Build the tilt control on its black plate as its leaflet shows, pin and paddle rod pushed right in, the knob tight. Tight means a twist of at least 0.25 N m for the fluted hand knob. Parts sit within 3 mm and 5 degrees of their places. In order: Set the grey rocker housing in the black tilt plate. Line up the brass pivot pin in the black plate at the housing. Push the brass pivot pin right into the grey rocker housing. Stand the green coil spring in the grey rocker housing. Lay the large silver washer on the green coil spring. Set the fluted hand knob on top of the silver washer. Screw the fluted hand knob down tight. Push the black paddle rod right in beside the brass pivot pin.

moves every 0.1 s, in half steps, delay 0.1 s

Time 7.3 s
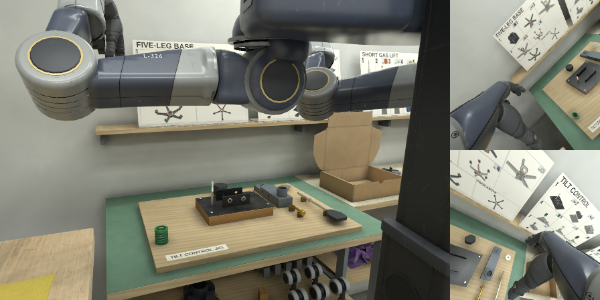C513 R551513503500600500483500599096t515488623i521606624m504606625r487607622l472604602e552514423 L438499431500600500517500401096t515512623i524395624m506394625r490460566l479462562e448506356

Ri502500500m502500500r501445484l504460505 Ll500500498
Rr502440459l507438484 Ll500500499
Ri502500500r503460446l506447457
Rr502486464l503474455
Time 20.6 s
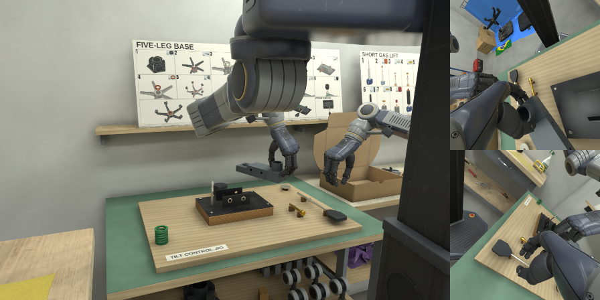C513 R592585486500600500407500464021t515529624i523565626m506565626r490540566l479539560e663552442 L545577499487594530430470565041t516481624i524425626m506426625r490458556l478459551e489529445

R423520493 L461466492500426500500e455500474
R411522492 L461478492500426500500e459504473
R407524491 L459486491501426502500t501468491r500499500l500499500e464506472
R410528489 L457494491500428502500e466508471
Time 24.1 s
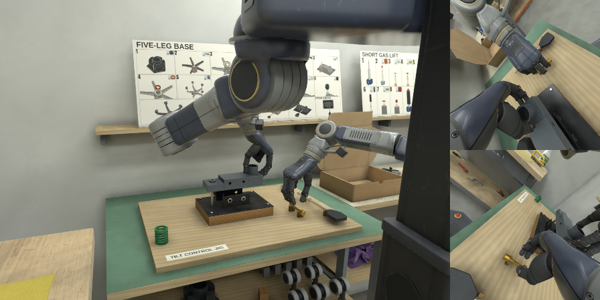C513 R560600484500600500407500464021t515529624i523564626m506565626r490540566l479539560e644555451 L525581496469595504410471467041t515481624i524425626m506426625r490457556l478458551e471537429

L501516496
L501508496
L503504497
L503502497
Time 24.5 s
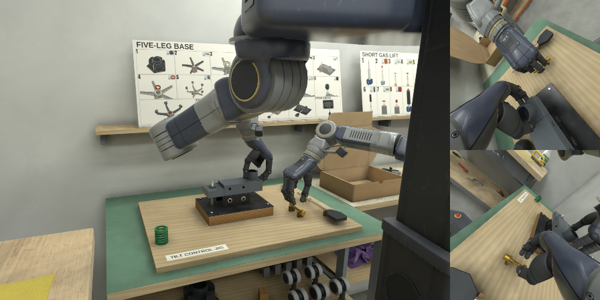C513 R560600484500600500407500464021t515529624i523564626m506565626r490540566l479539560e644555451 L525585496469595504410472467041t515481624i524425626m506426625r490457556l478458551e471539428

L503500495498500501500
L501498494494498500500
L503498495492498498500
L502500499496500499500
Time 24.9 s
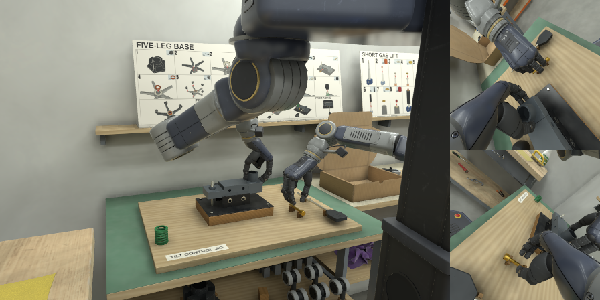C513 R560600484500600500407500464021t515529624i523564626m506565626r490540566l479539560e644555451 L525586496469595501410471467041t515481624i524425626m506426625r490457556l478458551e472540428

L500504498500502502500
L500502498
Le499494504
hold
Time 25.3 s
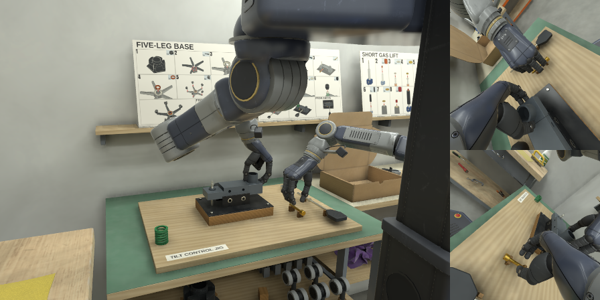C513 R560600484500600500407500464021t515529624i523564626m506565626r490540566l479539560e644555451 L525587496470595501410471468041t514481624i524425626m506426625r490457556l478458551e472540428

hold
L500498498
L500502498502500500500
L500504498502500499500
L499506498
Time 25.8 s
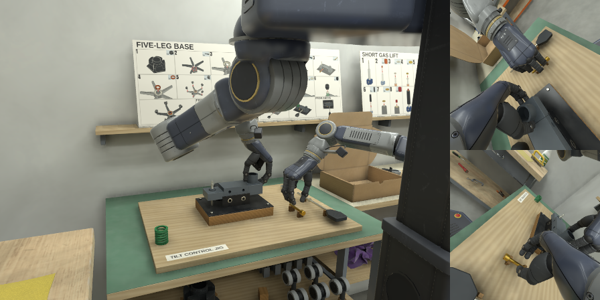C513 R560600484500600500407500464021t515529624i523564626m506565626r490540566l479539560e644555451 L525588496470595501410472468041t515481624i524425626m506426625r490457556l478458551e472540428

L500506498
L500508498
L502508499
L500508498
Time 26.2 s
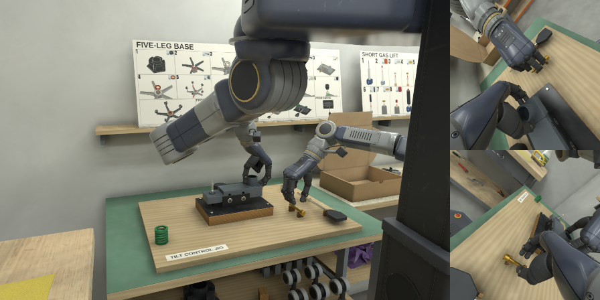C513 R560600484500600500407500464021t515529624i523564626m506565626r490540566l479539560e644555451 L525590496471596502409473467041t515481624i524425626m506426625r490457556l478458551e472542427

L501506496
L500506498
L500508498
L502508499
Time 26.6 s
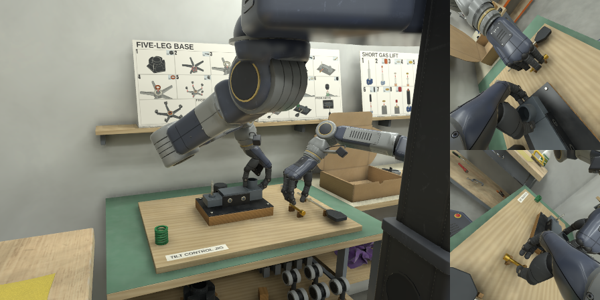C513 R560600484500600500407500464021t515529624i523564626m506565626r490540566l479539560e644555451 L525593496471596502409473467041t515481624i524425626m506426625r490457556l478458551e472543426

L502506499499500504500
L502502499
hold
hold
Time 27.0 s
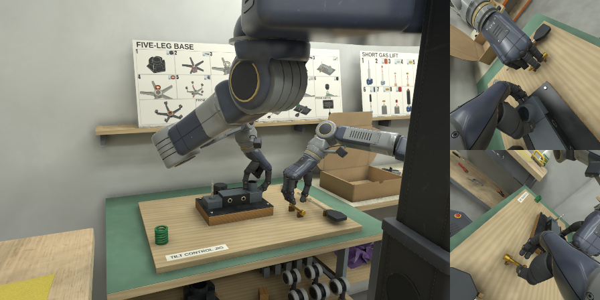C513 R560600484500600500407500464021t515529624i523564626m506565626r490540566l479539560e644555451 L525595496470595501410472468041t515481624i524425626m506426625r490457556l478458551e473544426

R500512498 L501500496t502480496i498512498m500510497
R500526498 Lt500497500i500502500m500502500
R500530498 Lt500501500i500499500m500499500
R500526498500500498500 L500500498t500502500i501497500m500497500
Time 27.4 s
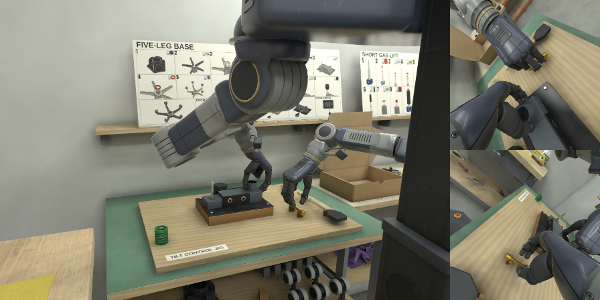C513 R560603484500600500407500464021t515529624i523564626m506565626r490540566l479539560e643556450 L525595496470595502410472467042t514482624i524425626m506426625r490457556l478458551e473544426

R500516498 Lt500503500i500496500m500496500
Lt500506500i500494500m500494500r500501501l500501501
Lr500500503l500500503
Rt500505500i500495500m500495500 Lt501503500i500498500r500501504l500501504
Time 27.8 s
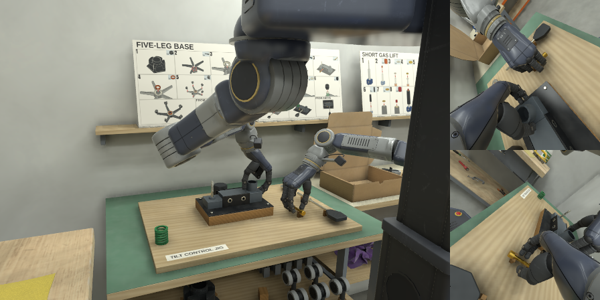C513 R560607484501600500407501464021t515529624i523564626m506565626r490540566l479539560e643557449 L525595496470595501410472468050t514486624i524420626m506421626r490457556l478458551e473544427

Ri500494500 Lr500503504l501502506
R500500498t500505500i500493500m500494500 Lr500502506l501501503
Rt500505500i500493500m500494500 Lt500499500
Rt500504500i500493500m500494500 Ll500500502
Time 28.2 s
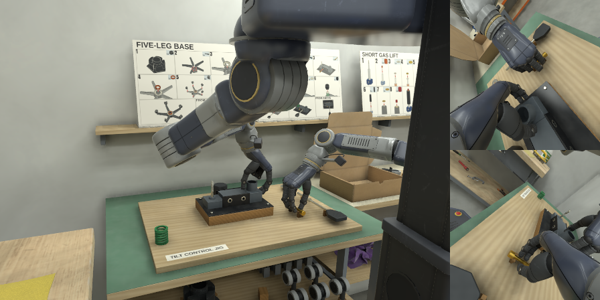C513 R560607484501600500407501464011t515533624i523559626m506560626r490540566l479539560e643557449 L525595496470595501410472468056t515489624i524418626m506418626r490460562l478460557e473543427

Rt500504500i500493499m500494499 Lr500500502
Rt500499500i500498499m500494500 Lr500500502
Rt500505498i499496498m500498498r500500499l500500499 Ll501500501
Rt501510497i499494498m499497498r500500497l500500497 Ll501501501
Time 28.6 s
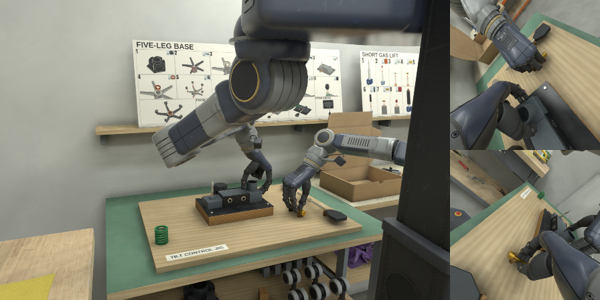C513 R560607484501600500407500464005t515535625i524554626m507555626r490540566l479539560e643557449 L525595496470595501410472468055t515488624i524418626m506418626r490460565l478460559e473543427

Rt501512496i499494498l501500497
Rt501511497r500500497 L500494498
Rm500496498r500500497l501501498 L500478498
Ri498493498l500500498 L499456496e490478506
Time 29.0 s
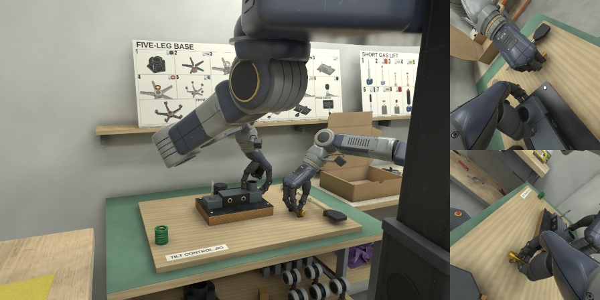C513 R560607484501600500407501464003t515536624i525554626m506555626r490540563l479539557e643557449 L525595496470595501410472468055t515488624i524418626m506418626r490460566l479461560e473543427

Rr500500497l500500498 L489434487500500498500e480472499
Rt501509497r500500497l500500498 L475424477501498496500t500497500i500503500m500503500e471474486
L450444454501496494500t500495500i500502500r500500499e458494454
Ri498493497r500501497l500501498 L428474434501494490500t500497500i500503500r500500499e450516421
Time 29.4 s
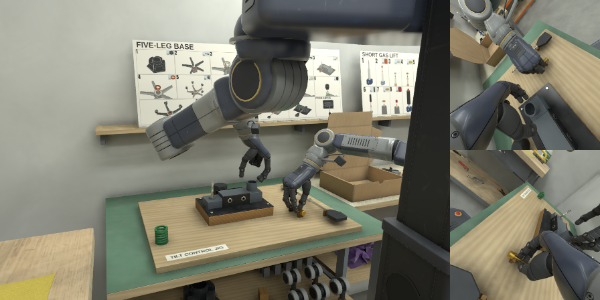C513 R560607484501600500407500464003t515536624i524554626m506555625r491540560l479540554e643557449 L522582494471596502409473467054t515488624i524419626m506419626r490460566l479461560e469538425

L418492427501492488500t500496500m500502500
L418498427501492490500t500501500m501500500r500500501
R502498499r499501498l500501499 L418504427501492490500t500501500
R502496499 L419508428499492489500e485524399
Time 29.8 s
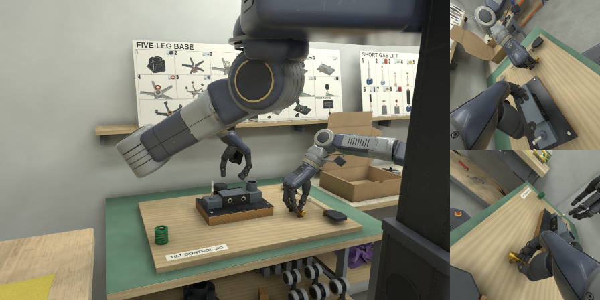C513 R560607484501600500407501464003t515536624i524554626m506555625r491541557l479541552e643557449 L505578479479598502410481462047t515484624i524421626m506422626r490460566l479461560e459544405

R502480499 L419514428499492489500e494520403
R497462497 L419518428499494489500m499500500e503522408
R474456487i499494498r500502499l500501499 L421522428499494489500e512522414
R448460476 L421524428499492489500e516518422
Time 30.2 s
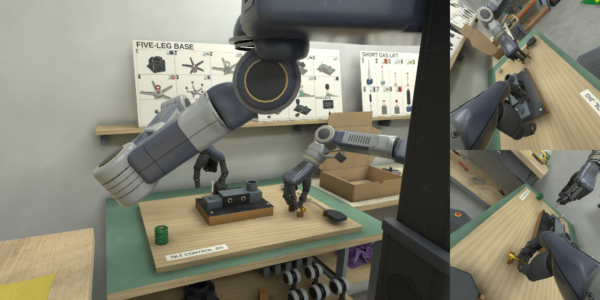C513 R559603484500600500407500464003t515536624i524554626m506555625r490542556l478541552e643556450 L487581463487599501411489457049t515485624i524421626m507421626r490460567l479461560e457550382

R426474467 L419526428499492489500e518512430
R414490464 L421526430498492491500r500500499
R411496463 L424528433498494491500
R411498463e438488517 L433534439500494492500
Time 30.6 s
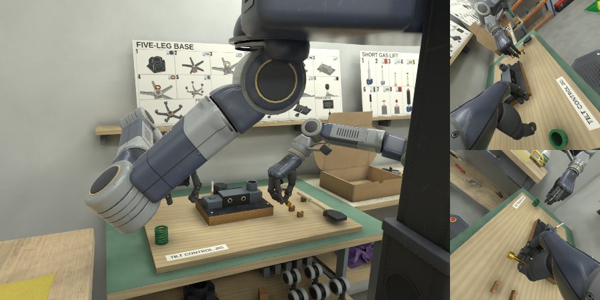C513 R544597478501600500407501464003t515536624i524554626m506555625r490543555l478542551e634554455 L469587448495600501413496451049t515485624i524421626m506421626r490460567l479461560e462553366

R414500464e436484515 L459538460499496496500
R417502468e433486510 L484538483498498500500
R422504476e433488505 L497524495
R429502480e435486502 L502508499500500500500
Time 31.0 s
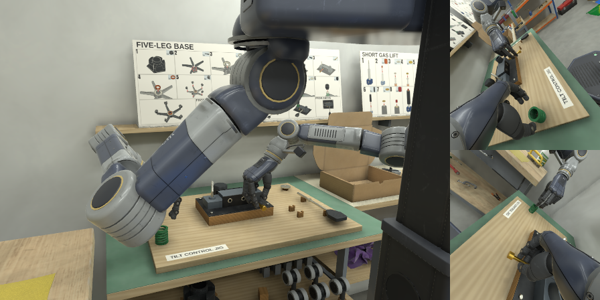C513 R524598470501600500407501464003t515536624i524554626m506555625r490543555l478542551e619551458 L459596439500600500414500449049t515485624i524421626m506421626r490460566l479461560e465555360

R442502483e449488499
R460502488e463490499
R481500493 L502496499
hold
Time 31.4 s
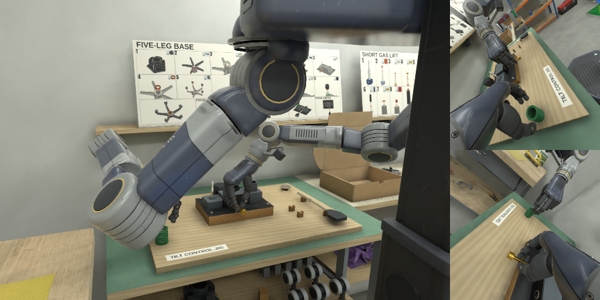C513 R510599467501600500407501464003t515536624i524554626m506555625r490543555l478542551e608548459 L459597439500600500414500449049t515485624i524421626m506421626r490460566l479461560e465556360

hold
hold
hold
hold
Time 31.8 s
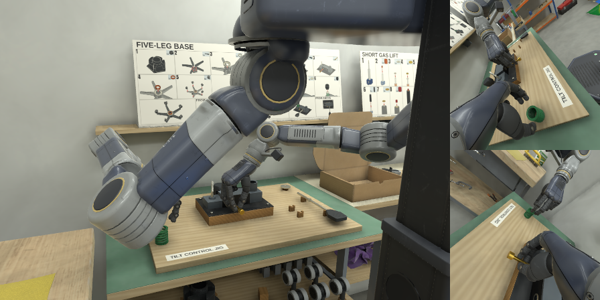C513 R510599467501600500407501464003t515536624i524554626m506555625r490543555l478542551e607548459 L459597439500600500414500449049t515485624i524421626m506421626r490460566l479461560e465555360

R499498504498504500500
R498498508496508499500
R498498508
R499498506500502500500
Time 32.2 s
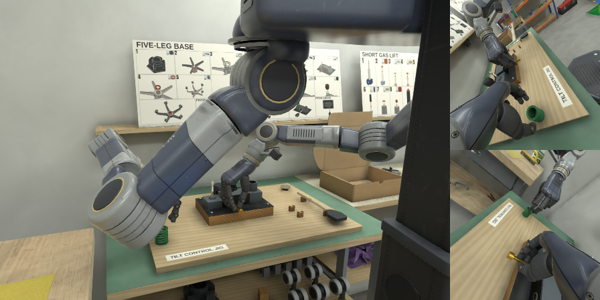C513 R509599468501600498406501467003t515536624i524554626m506555625r490543555l478542551e606548459 L459597439500600500414500449049t515485624i524421626m506421626r490460566l479461560e465555360

R499498506
R499498506
R499496506
R500498506
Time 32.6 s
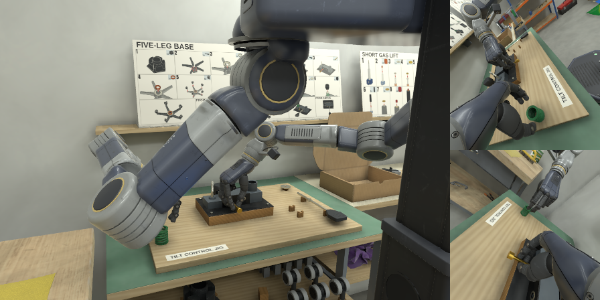C513 R508599470501600498405501468003t515536624i524554626m506555625r490543555l478542551e605547459 L459597439500600500414500449049t515485624i524421626m506421626r490460566l479461560e465555360

R501498504
hold
hold
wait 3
R504500499
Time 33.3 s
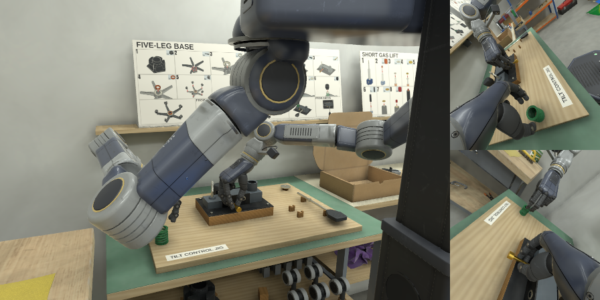C513 R508599471501600498405501468003t515536624i524554626m506555625r490543555l478542551e604546459 L459597439500600500414500449049t515485624i524421626m506421626r490460566l479461560e465555360

hold
Rt502510497i498493498
hold
hold
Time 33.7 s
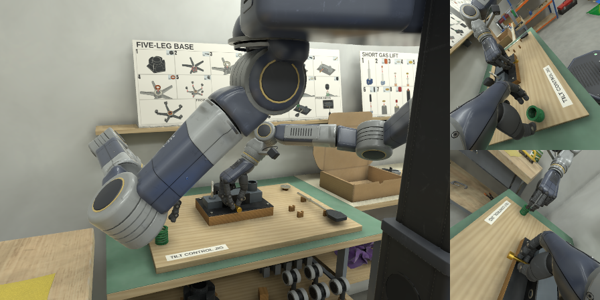C513 R508599471501600498405501468003t515536624i524554626m506555625r490543555l478542551e605547459 L459597439500600500414500449049t515485624i524421626m506421626r490460566l479461560e465555360

R501498502
R499498506
R497498512
R496498515
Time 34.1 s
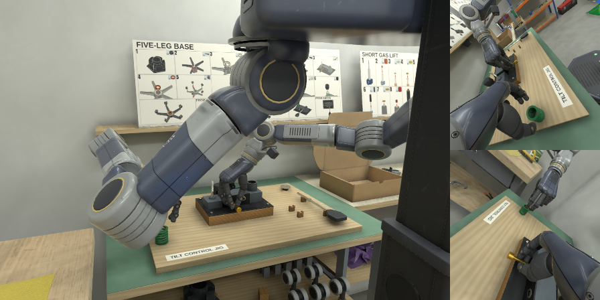C513 R508599472501600498405501468003t515536624i524553626m506555625r490543555l478542551e604546459 L459597439500600500414500449049t515485624i524421626m506421626r490460566l479461560e465555360

R496498515
R497498512t502508498i499495498m500498499
Rt501503499i499498499m500499499
R502498500t500499500i500501500m500501500
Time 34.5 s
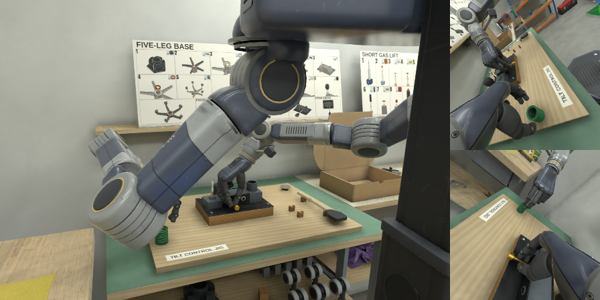C513 R507599476501600498405501468004t515535624i524553626m506555625r490543555l478542551e601545459 L459597439500600500414500449049t515485624i524421626m506421626r490460566l479461560e465555360

Rt500498500i500502500m500502500
Rt500497500i500503500m500503500
Rt500496500i500504500m500504500
Rt500493500i499511500m500508500r500498504l500498503
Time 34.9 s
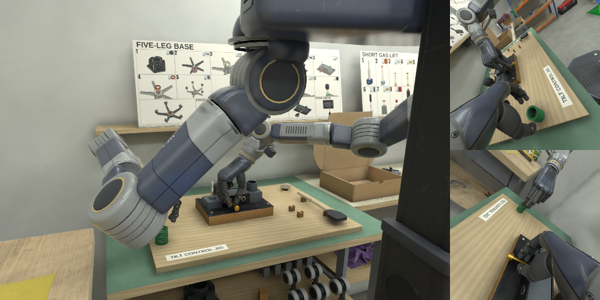C513 R507599476501600498405501468009t515533624i524556626m506557625r490543555l478542551e601545459 L459597439500600500414500449049t515485624i524421626m506421626r490460566l479461560e465555360

Rt500496500i500509499l501497505
Rt500499500i500506499r500498507l501497505
Rr500499503l501499504
R503498495r500500502l500500504 L502502499
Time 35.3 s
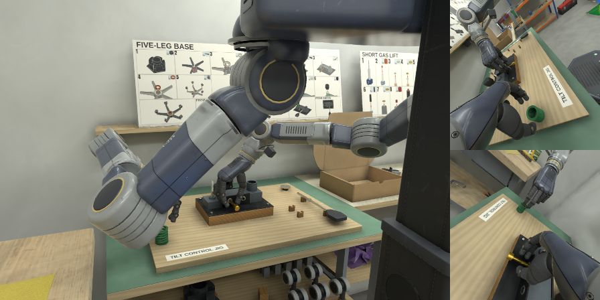C513 R507599476501600498405501468021t515528625i524565625m506565625r490541561l479539556e601545459 L459597439500600500414500449049t515485624i524421626m506421626r490460566l479461560e465555360

R509498482r500500502 L502514499
R517498467502498500500 L505528497
R523498452502496500500r500500502l501500501 L505532497
R522498446501494502500r500500502 L502528499t500496500i500505500m500505500
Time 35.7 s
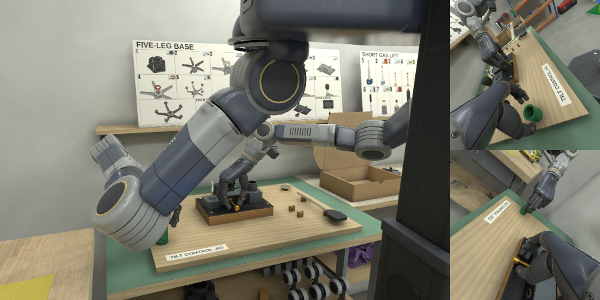C513 R509599471501600499406501467021t515529625i524565625m506565625r490541563l478539559e604547459 L459601439500600500414500449049t515485624i524421626m506421626r490460566l479461560e466557360

R505498456e513508497 L500518498t500495500i500506500
R487500472 Lt500495500i500506500m500505500
R480498497r500499501 Lt500496500i500506500m500505500
R481498518 Lt500496500i500506500m500505500
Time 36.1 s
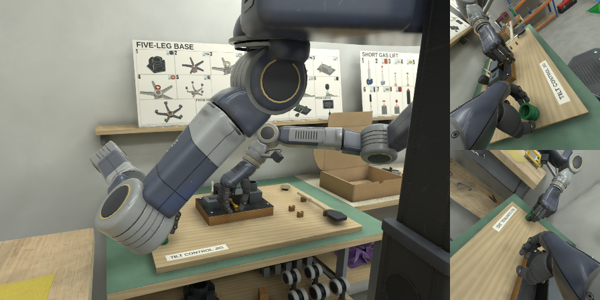C513 R508599463500600500407500465021t515529625i524565625m506565625r490541565l479539559e607549458 L459605439500600500414500449039t515481625i524428626m506426626r490460566l479461560e468558361

R486498529 Lt500496500i500507500m500505500
R490498532 Lt500495500i500502500m500506500
R491498529 Lt500498500m500505500
R492500523 L502498499i499502499m500501499
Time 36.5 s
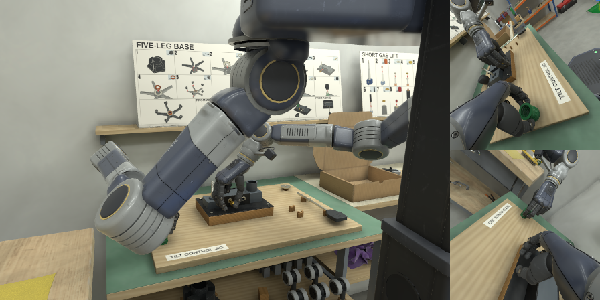C513 R505599470500600499407500464021t515529625i524565625m506565625r490540566l479539559e602546458 L459605439500600500414500449031t515478625i524432626m506432626r490460566l479461560e468558361

R493498519502500500500 Lt500494499i499506499m500502499l500500499
R495498513 Lt500492498i499507498m500503498r500500497l501500497
R497498512 Li500506499
R499498510 Lt501492498r500500497
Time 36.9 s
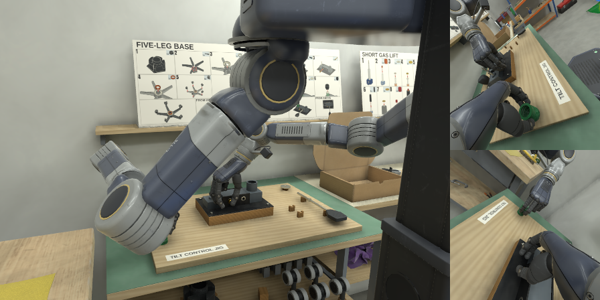C513 R503599474500600500407500464021t515529625i524565625m506565625r490540566l479539559e598544458 L459605439500600500414500449030t515478625i524434626m506433625r490460564l479461558e468558360

R500498506 Lr500500497l500500498
Li499505499l500500498
R501498502t496499500
Lr500499498l501499498
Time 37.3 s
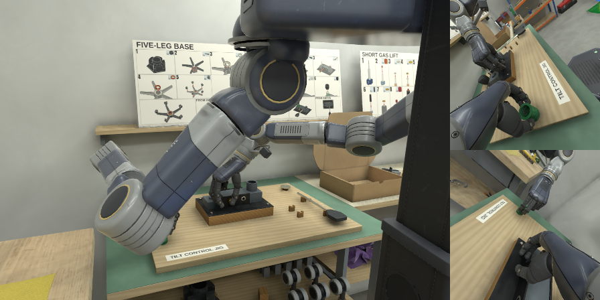C513 R503599475500600500407500464021t518529625i524565625m506565625r490540566l479539559e597544458 L459605439500600500414500449029t515477624i524434626m506433625r490460561l479461555e468558360

Rt495499499 Lt501491499m500503499r500499498
Rt494499499 Lr500499498l500499498
L502498500r500499498
Rt493499500 L504498501l500499499
Lt501491498m500504499r500499498l500499499
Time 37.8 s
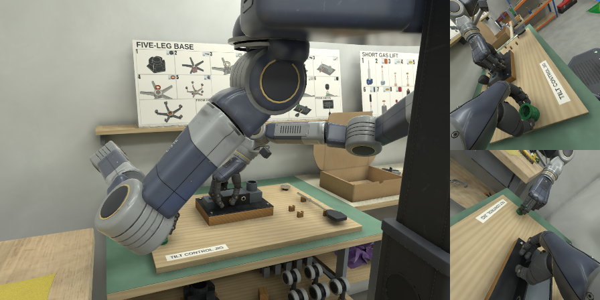C513 R503599475500600500407500465021t518529624i524565625m506565625r490540566l479539559e597544458 L459605439500600500414500449029t515477625i524434626m506433625r490459559l479460553e468558361

Rt493500500 Li499506498
Rt492500500 Lt501490498r499499499l500499499
Lr499499499
R507490496 L502488500t501487497i499507498m500505498
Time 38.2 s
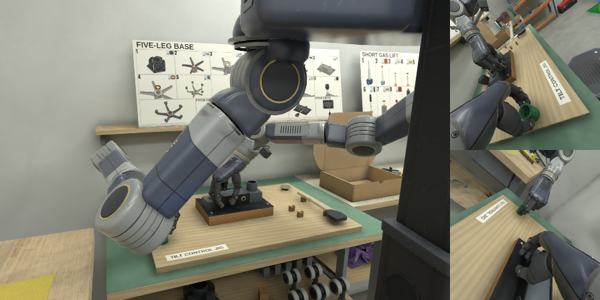C513 R503599474500600500406500465021t517529624i524565625m506565625r490540566l479539559e597544458 L459605439500600500414500449029t515477624i524434625m506433625r490458557l478459552e468558361

R515478481t492500499 L504468501t501486497r500499499e488486499
R537468483500506500500 L507444504i498508498e480478499
R567466497500518500500t499500500e578512516 L509420506m500506498e474474504
R586470518500528500500t505500500e594514512 L518406519500498500500t502486497e471472515
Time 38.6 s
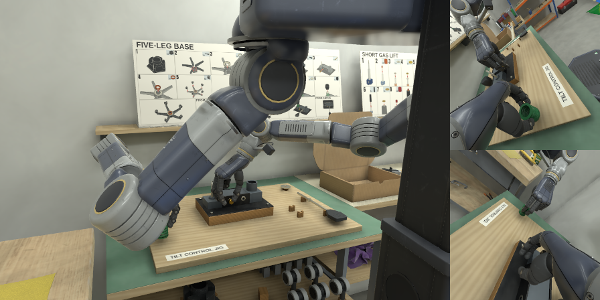C513 R506595472500600500406500467021t509529624i524565625m506565625r490540566l479539559e603545459 L460598440500600500414500449028t515477624i524434625m506433625r490457556l478458551e465556360

R594474537500534500500t506500501e592516503 L529406532500496500500e468470527
R596478545498536500500e588516496 L539424549500494500500e469474540
R595478549498538500500e583512490 L549444566500492500500e474480553
R589476554500538500500t501500500 L557462577500492500500e480486563
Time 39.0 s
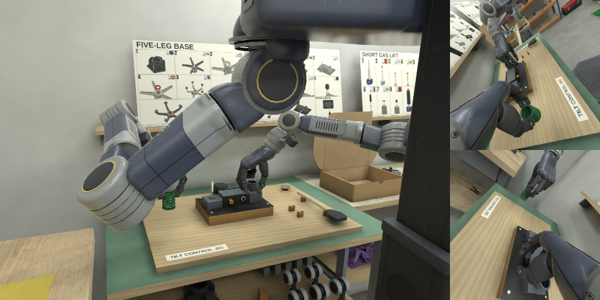C513 R526589479500600500400500491021t514529625i524565625m506565625r490540566l479539559e624549460 L465579447500600500416500446028t515477624i524434625m506433625r490457556l478458551e459550366

R584470559500538498500 L560476579500490500500e484490568
R571466568500536498500 L563482582502490500500e490490570
R553464582500536500500 L563484582502490500500e494488573
R541478591500536500500 L560486579502490500500e498486574
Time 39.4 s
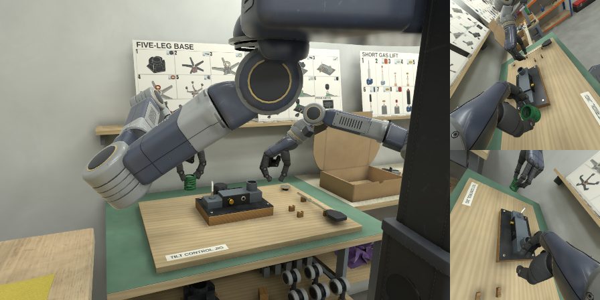C513 R544583493500600500402500520021t515529625i524565625m506565625r490540566l479539559e638549458 L478573465500600499420499440028t515477624i524434625m506433625r490457556l478458551e455547380

R536506594500536498500 L555488576502490500500e500486570
R534526593500536500500 L543498559502492499500
R532540591500534500500 L525516531
R531548589502534500500 L512520509500498500500
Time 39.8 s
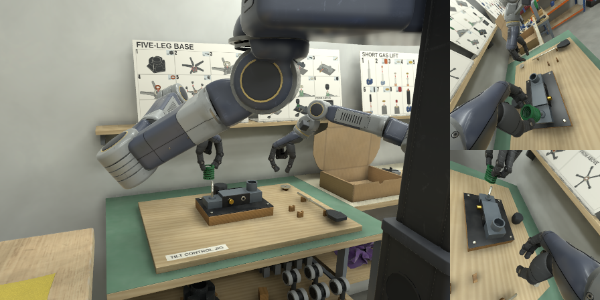C513 R552583514500600499411500546021t515529625i524565625m506565625r490540566l479539559e639546459 L490571482500600500424500435028t515477624i524434625m506433625r490457556l478458551e456544395

R529550588502534500500 L504510501t500486497i499507499
R528552584502532499500 L500502498502500500500
R527554579502530499500
R521554561502524500500
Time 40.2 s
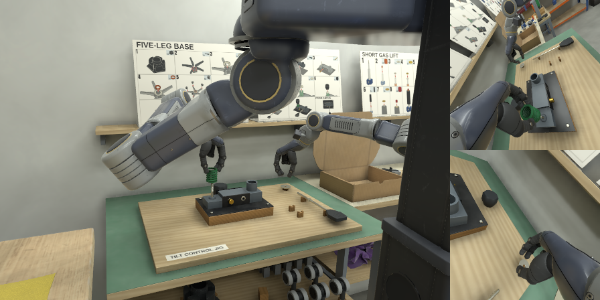C513 R559594534500600499426501567021t515529625i524565625m506565625r490540566l479539559e633546461 L491574483500600500425500434028t515477624i524434626m506433625r490457556l478458551e457545396

R512550532504512501500
R504536507504504501500e485502500
R500516498 L503496497
hold
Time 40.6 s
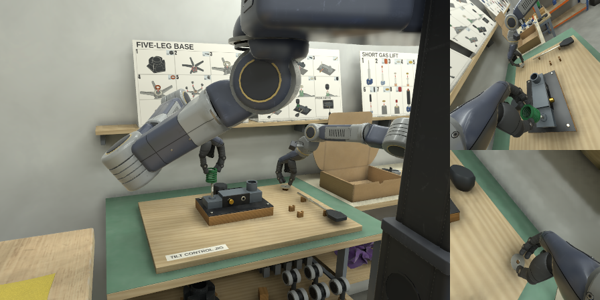C513 R562605543500600499434500575021t515529625i524565625m506565625r490540566l479539559e627545462 L491574483500600500425500434028t515477624i524434626m506433625r490457556l478458551e457545396

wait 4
R501498496
hold
hold
hold
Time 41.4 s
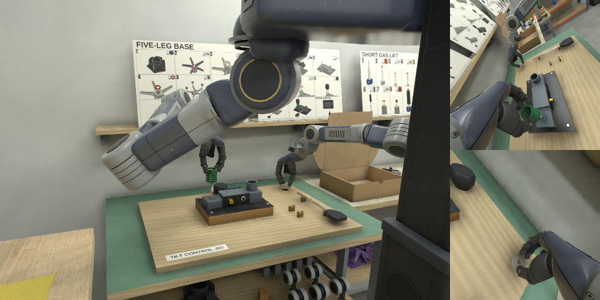C513 R562606543500600500434500575021t515529625i524565625m506565625r490540566l479539559e627545462 L491574483500600500425500434028t515477624i524434626m506433625r490457556l478458551e457545396

Rt500496501i500506502m500497498
Rt500483502i498519503m499485486
Rt500470501i495531501m499479468
Rt500466498i495532497m499483456
Rt500474496i494522495
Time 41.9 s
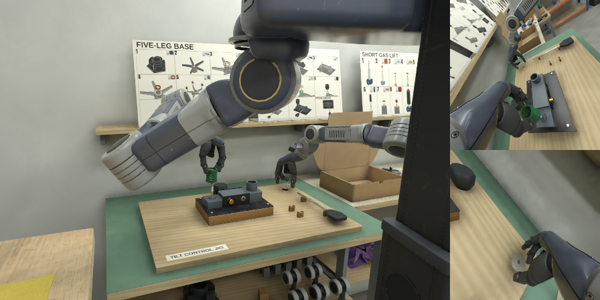C513 R562606543500600500434500575045t515508627i521590628m505546602r490540566l479539559e627545462 L491574483500600500425500434028t515477624i524434626m506433625r490457556l478458551e457545396

Ri495511497m501499484
Rm501500495
Rm501501496
Rt500503501i499498500
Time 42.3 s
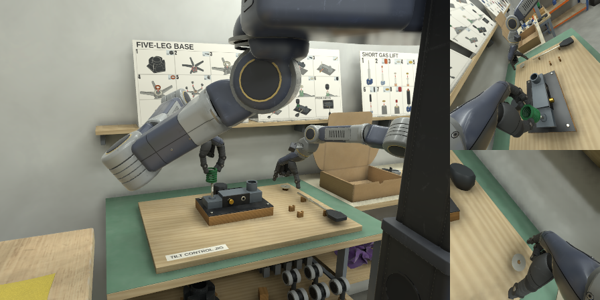C513 R562606543500600500434500575071t515488623i515605624m506543577r490540566l479539559e627545462 L491574483500600500425500434028t515477624i524434626m506433625r490457556l478458551e457545396

Rt500515501i500492501 L504504499
Rt500517499i500488501 L506512501
Rt500514496i500490500 L504524501
Rt500511489 L502536499
